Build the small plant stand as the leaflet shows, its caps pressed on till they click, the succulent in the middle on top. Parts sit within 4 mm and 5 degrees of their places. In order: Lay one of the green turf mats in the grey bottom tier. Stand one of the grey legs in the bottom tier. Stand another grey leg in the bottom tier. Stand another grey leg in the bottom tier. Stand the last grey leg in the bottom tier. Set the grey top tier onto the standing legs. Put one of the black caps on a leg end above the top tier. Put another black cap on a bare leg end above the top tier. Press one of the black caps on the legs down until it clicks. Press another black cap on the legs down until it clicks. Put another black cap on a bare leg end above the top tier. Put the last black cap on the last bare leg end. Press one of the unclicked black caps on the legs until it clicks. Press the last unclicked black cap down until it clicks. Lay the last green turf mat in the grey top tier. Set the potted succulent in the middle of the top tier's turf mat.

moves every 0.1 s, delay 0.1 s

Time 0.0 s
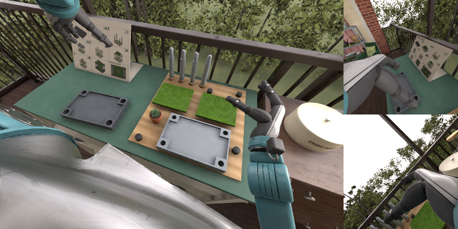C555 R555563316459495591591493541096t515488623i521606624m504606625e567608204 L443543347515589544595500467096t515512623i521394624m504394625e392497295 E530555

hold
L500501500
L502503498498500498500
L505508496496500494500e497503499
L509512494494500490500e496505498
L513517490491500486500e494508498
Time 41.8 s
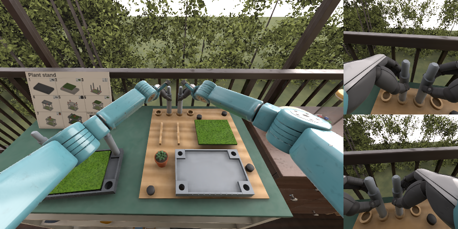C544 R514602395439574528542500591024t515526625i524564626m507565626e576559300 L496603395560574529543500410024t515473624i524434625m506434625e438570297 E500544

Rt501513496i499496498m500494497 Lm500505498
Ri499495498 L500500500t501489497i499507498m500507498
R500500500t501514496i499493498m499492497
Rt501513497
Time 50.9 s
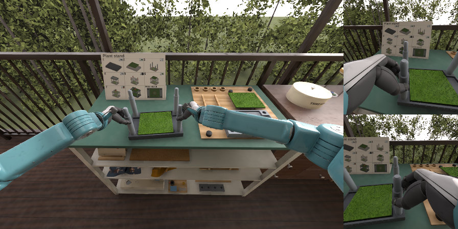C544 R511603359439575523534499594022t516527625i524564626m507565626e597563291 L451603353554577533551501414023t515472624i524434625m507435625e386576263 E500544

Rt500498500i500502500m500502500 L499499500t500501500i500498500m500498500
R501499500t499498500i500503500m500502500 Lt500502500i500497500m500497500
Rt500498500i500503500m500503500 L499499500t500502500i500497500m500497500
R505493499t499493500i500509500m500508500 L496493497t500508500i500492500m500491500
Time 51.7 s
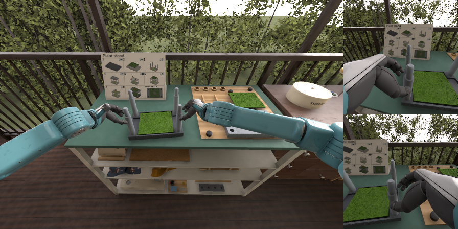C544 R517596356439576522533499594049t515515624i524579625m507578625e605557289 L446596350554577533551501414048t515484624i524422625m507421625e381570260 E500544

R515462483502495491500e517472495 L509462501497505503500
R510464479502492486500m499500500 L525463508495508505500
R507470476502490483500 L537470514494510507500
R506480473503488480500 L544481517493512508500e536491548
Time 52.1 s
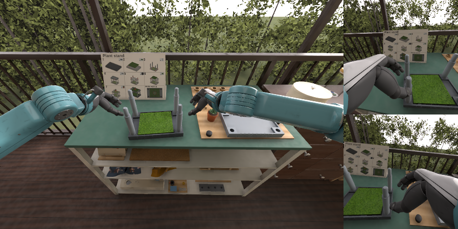C544 R524581349450584520525492597050t515514625i524579625m506579625e610545287 L451581351552582524543500410050t515485624i524421625m507421625e386565272 E500544

R506491471504488479500 L547491518493512508500e540490545
R505497471504488479500 L547497517493512508500e542490540
R505499471503488479500 L547500517493512508500e545489536
R504500473503488480500 L544500516494511507500e543487530
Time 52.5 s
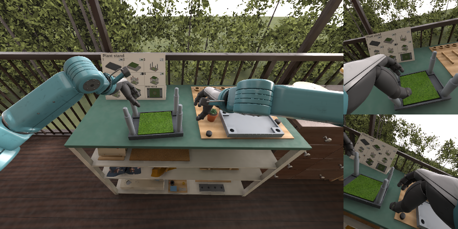C544 R527577336473594519504481598050t515514625i524579625m506579625e611538287 L470577357545589506527494404050t515485624i524421625m507421625e404560290 E500544

R504500477503490483500 L538500514495509506500
R503500482502492486500 L530499511496507505500
R502500487501494490500 L522499508497505504500
R501500491500496494500 L513500505499503502500
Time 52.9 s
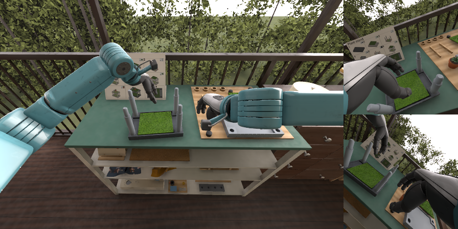C544 R529577327493598521485479597050t515514625i524579625m506579625e610535288 L485578362537593494515488402050t515485624i524421625m507421625e418556298 E500544

hold
R499500499500500499500 L501500501500501500500
hold
hold
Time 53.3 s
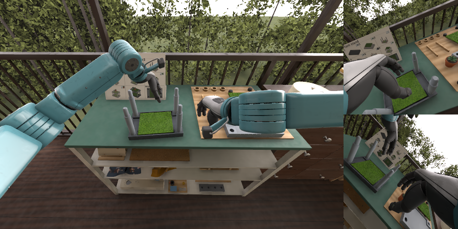C544 R530578326497598521482479596050t515514625i524579625m506579625e609535288 L487578363535593492513487402050t515485624i524421625m507421625e420555299 E500544

hold
hold
B501497499
B504490497
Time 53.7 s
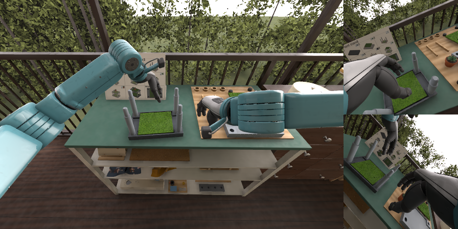C544 R530577326497598521483479596050t515514625i524579625m506579625e610535288 L487578363536593492513487402050t515485624i524421625m507421625e420555299 E500544

B508480493
B512469490
B515459487
B518451484
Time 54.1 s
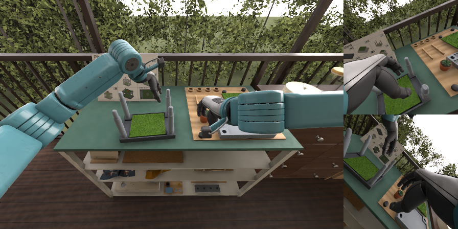C544 R530577326497598521483479596050t515514625i524579625m506579625e610535288 L487578363536593492513487402050t515485624i524421625m507421625e420555299 E500544

R502500500 B520445482
B522441480
B522439480
B522439480
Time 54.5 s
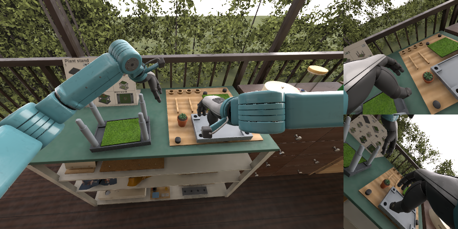C544 R530578326497598521483479596050t515514625i524579625m506579625e609535288 L487578363535593492513487402050t515485624i524421625m507421625e420555299 E500544

B521441480
B520445481
B519450483
B516457486
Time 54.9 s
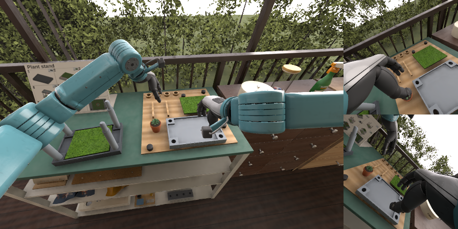C544 R530578326496598521483479596050t515514625i524579625m506579625e609535288 L487578363535593492513487402050t515485624i524421625m507421625e419555299 E500544

B513466489
B509476492
B505486495
hold
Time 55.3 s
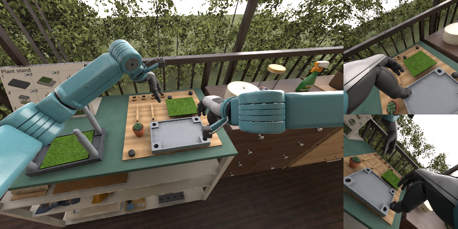C544 R530578326496598520483479596050t515514625i524579625m506579625e609535288 L487578363535593492513487402050t515485624i524421625m507421625e419555298 E500544

hold
hold
hold
hold
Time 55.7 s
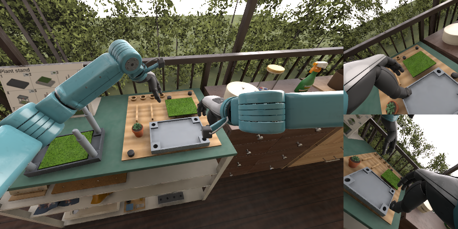C544 R530577326497598521483479596050t515514625i524579625m506579625e610535288 L487578363535593492513487402050t515485624i524421625m507421625e420555299 E500544

hold
hold
R500512503t500502500i500498500m500499500 L500512503t500498500i500502500m500501500
R500527507t500508500i500493500m500493500 L500526507t500492500i500507500m500507500
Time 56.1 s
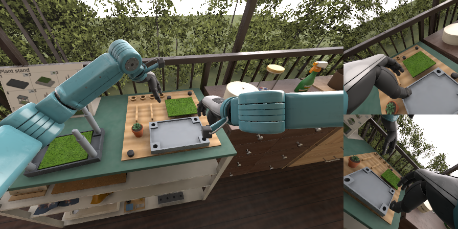C543 R530579326497598521483479596049t515515625i524579625m506579625e610536288 L487579364535593492513487402049t515485624i524421625m507421625e420556299 E500544

R500540511t500512500i500488500m500489500 L500540511t500489500i500512500m500512500
R499547514t500506499i499497500m500498500e497525501 L499547514t501487498i499506499m500506498
R500549514t502523494i498489498m500490497e495524501 L499550514t500501500i500501500m500501500
R500548513t500502500i500497500m500496500e495524500 L500548513t500499501i500502501m500503501
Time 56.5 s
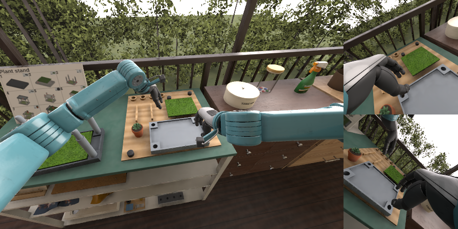C544 R530598332497598520483479596027t516528623i523570625m506571624e608546289 L487598369535593492513487402029t515474623i524430625m507429624e422564297 E500544

R500542511t501511498i500493499m500493499e495523500 L500542511t500492499i499505500m499504500
R500534509t502525489i499485495m500486495e495518500 L500534509t503468489i498516495m499515494
R500525507t499494501i500502500m500501501 L500526507t500500501i500502500m500501500
R500517505i501507502 L500518505t499510503i501496501
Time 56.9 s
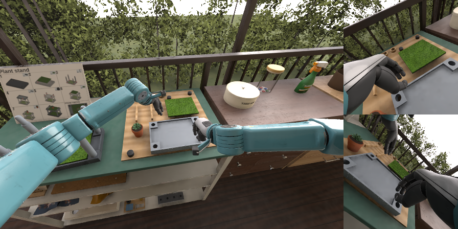C544 R530613336497598520483479596007t516540621i523562623m506562623e606553289 L487614373535593492512487402010t516462622i523438624m506437623e426569296 E500544

R500510502 L500510502
hold
hold
hold
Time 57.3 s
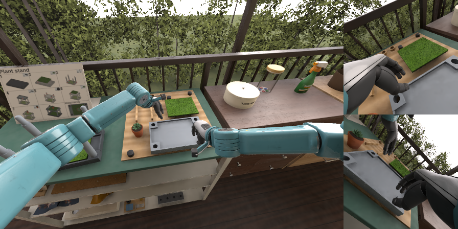C544 R530615336497598521483479596025t515527624i524567625m506567625e606555288 L487615373535593492513487402025t515473624i524433625m506433625e427570295 E500544

hold
R500511500 L500511500
R499522500500501501500 L500521500
R499524500 L500524500
R500519500 L500519500
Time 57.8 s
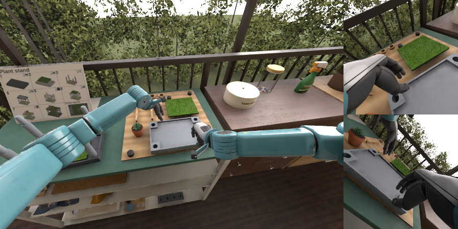C544 R529621336496598520484479596026t515526624i524567625m506567625e605559288 L487621373535593492513487402025t515473624i524433625m506433625e428572294 E500544

R500514500e497504500 L500514500
R500510500 L500510500
R500506501 L500506500
R500505500 L500504500
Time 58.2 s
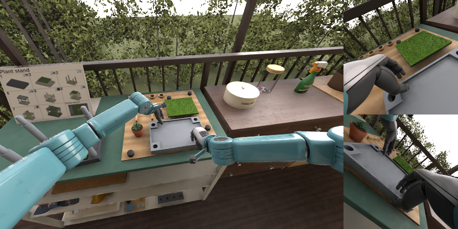C544 R529626336496598521484479596026t515526624i524567625m506567625e604561288 L487627374536593492513487402025t515473624i524433625m506433625e430574294 E500544

L500502500
hold
hold
Rt500504500i500496500m500495500 Lt500494500i500504500m500505500
hold
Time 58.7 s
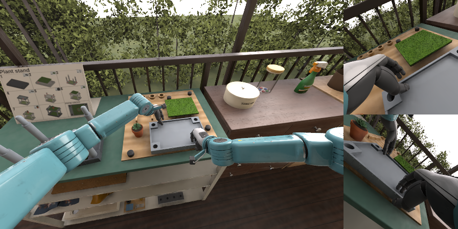C544 R529627336496598521484479596024t515527624i524566625m506566625e604562288 L487627374536593492513487402024t515473625i524434625m506434625e430574294 E500544

Rt500504500i500495500m500495500 Lt500494500i500504500m500505500
Rt500503500i500495500m500495500 Lt500494499i500504500m500505500
Rt500503500i500495500m500495500 Lt500494499i500504500m500505500
Rt500503500i500495500m500495500 Lt499494500i500504500m500505500
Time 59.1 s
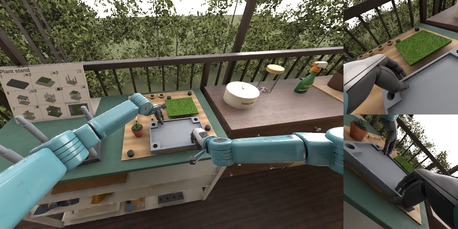C544 R529627336496598521484479596013t515532624i524560625m506559625e604562288 L487627374536593492513487402012t516467624i524439625m506441625e430574294 E500544

Rt500503500i500495500m500495500 Li500504500m500505500
Rt500503500i500495500m500495500 Lt499495500i500504500m500500499
Rt500503500i500495500m500495500 Lt499493499i500505500
Rt500504501i500495500m500495500 Lt499492499i500505500m500499499
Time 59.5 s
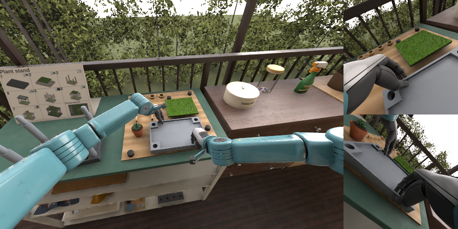C544 R529627337496598521484479596004t515535624i524554626m506554626e604561288 L487627374536593492513487402006t516463625i524443626m507442625e430574294 E500544

Rt500502499i499498499m500498499 Lt499495498i499502499m500502499
Rt501510496i498496498m500496497 L500502500500500500500t500489496i498505498m500506499
Rt502517493i498493496m499493495 Lt501482493i498508496m499508497
Rt502518493i498492496m499492495 Lt501480492i498509496m499508497
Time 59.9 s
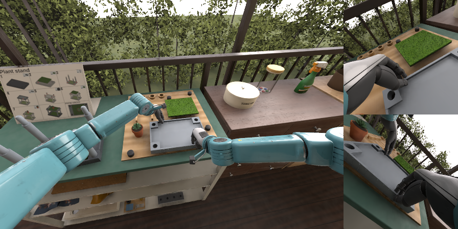C544 R529627336496598521483479596001t515537623i524553625m506553625e604561288 L487627374536593492513487402001t516460624i524445625m506444625e430574294 E500544

Ri498491497m499491496 Li498510496m499508496
Ri498491497
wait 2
R500487500 L499488501
R500472500 L499473501
R498460502 L498459504e490482507
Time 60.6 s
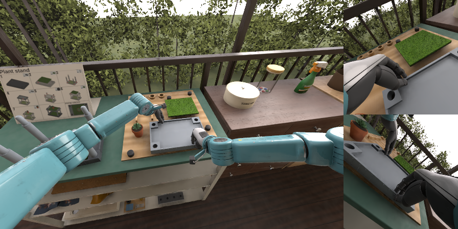C544 R529624336496598521484479596001t516537623i524553625m506553625e605559288 L487624373536593492513487402001t516460624i524445625m506444624e429573294 E500544

R495455503500501500500e500476508 L496455505500501500500
R492450505500502500500e495473510 L494449509500503500500
R490446505500503500500e492471511 L493445511500503500500
R489444505500503500500e490471511 L492442511500503499500
